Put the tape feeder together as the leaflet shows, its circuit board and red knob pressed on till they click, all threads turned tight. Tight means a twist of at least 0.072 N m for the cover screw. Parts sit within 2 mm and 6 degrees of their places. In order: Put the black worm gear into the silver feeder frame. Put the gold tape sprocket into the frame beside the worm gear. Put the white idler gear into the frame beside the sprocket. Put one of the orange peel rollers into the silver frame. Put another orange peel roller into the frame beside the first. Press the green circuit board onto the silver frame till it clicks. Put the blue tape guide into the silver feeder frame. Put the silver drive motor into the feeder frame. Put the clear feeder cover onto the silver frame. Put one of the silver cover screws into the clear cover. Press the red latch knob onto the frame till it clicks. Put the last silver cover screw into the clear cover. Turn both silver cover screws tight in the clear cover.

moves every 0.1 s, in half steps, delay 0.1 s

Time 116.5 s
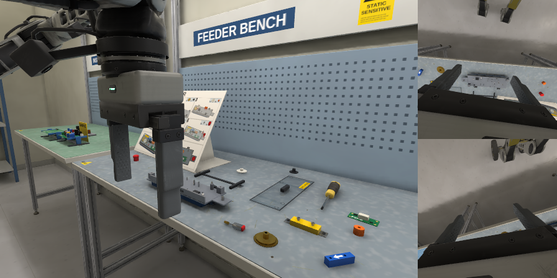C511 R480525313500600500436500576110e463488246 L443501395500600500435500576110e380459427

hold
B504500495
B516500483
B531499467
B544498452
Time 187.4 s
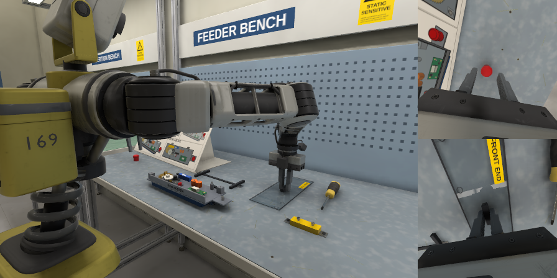C511 R566580443500600500574500433013e546503378 L407569536513598488433500426045e366501480

R482418501500482500500
R460404499500466500500
R424424498500454500500
R392458499498444502500
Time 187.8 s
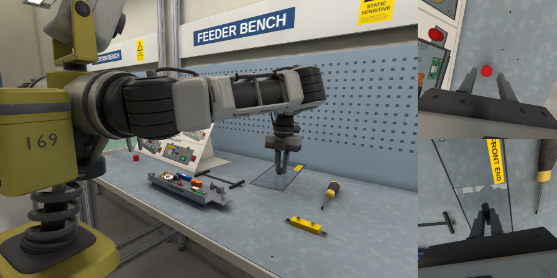C511 R560562443501600501585500447013e547495374 L407569536513598488433500426045e366501480

R378484498498436502500
R372496498500432500500e494482508
R372500498500430500500
R372500500500428502500
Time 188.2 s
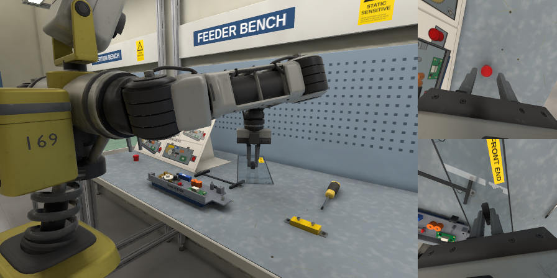C511 R533559443501600500600499493013e547490373 L407569536513598488433500426045e366501480

R374500500500428502500
R374500498498430500500
R372500498498436500500
R372500498500442502500e462490559
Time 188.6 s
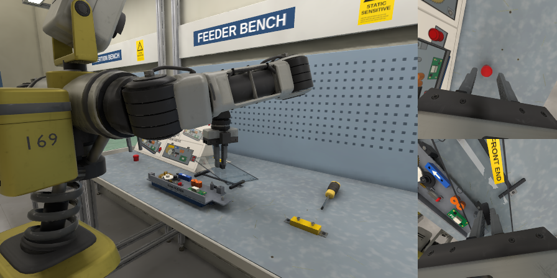C511 R506559442501600500589499546013e543489381 L407569536513599488433500426045e366501480

R376506498500450502500
R388512499500460502500
R422526498500476502500
R458536499
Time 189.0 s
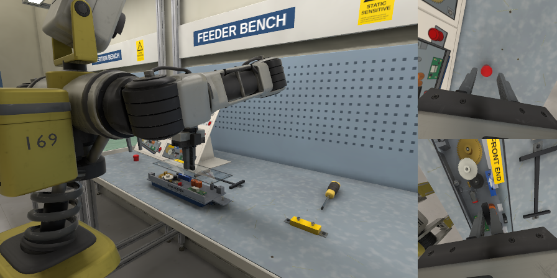C511 R480561442500600500568500573013e533488394 L407569536513598488433500426045e366501480

R484524499
R496508500
hold
hold
R502502500
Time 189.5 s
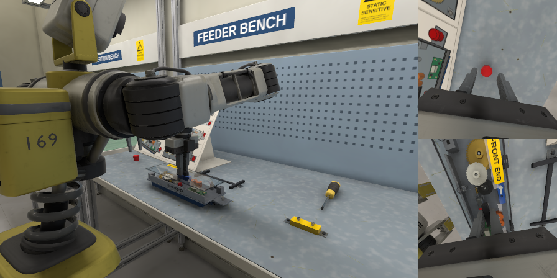C511 R477566442500600500567500574013e531491398 L407569536513598488433500426045e366501480

R502506500
R502510500
R500510500
R500510500
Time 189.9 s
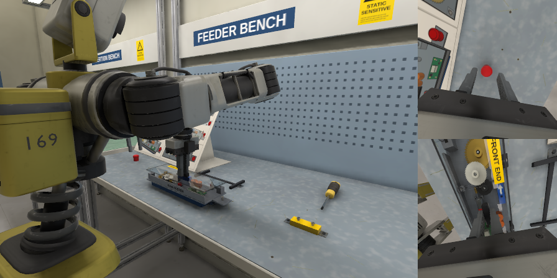C511 R477567442500600500567500574013e531491398 L407569536513598488433500426045e366501480

R500510500
R500508500
R500506500
hold
